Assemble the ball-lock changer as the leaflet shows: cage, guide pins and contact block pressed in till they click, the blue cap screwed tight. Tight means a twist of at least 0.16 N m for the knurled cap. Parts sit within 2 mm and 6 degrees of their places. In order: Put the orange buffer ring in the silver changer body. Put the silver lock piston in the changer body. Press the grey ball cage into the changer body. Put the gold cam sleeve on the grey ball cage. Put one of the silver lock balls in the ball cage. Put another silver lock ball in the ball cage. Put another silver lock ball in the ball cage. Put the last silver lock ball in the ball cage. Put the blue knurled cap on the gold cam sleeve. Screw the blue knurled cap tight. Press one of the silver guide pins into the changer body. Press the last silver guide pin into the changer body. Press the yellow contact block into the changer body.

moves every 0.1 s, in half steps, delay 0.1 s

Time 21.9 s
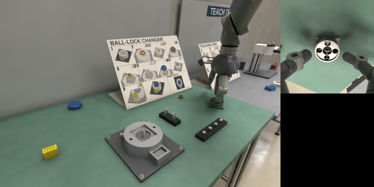C525 R585574399500600500535500594062t500456669i530624657m500542671r470624658e565448321

R503524503
R503526503
R500522500
R500514497
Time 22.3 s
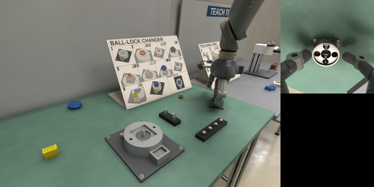C525 R586578400500600500535500594062t500456669i530624657m500542671r470624658e566451323

R501508499
hold
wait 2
Rt500505494m500492489
Rt500512489m500488490
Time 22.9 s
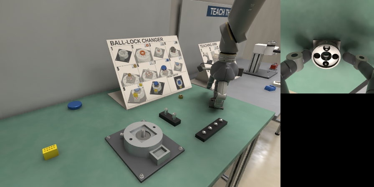C525 R586580400500600500535500594062t500456669i530624657m500542671r470624658e566452323

Rt500510491m500489492
Rt500504501m500497501
Rt500505504i500494505m500487498r500497502
Rt500511502i500493506m500478494r500493506
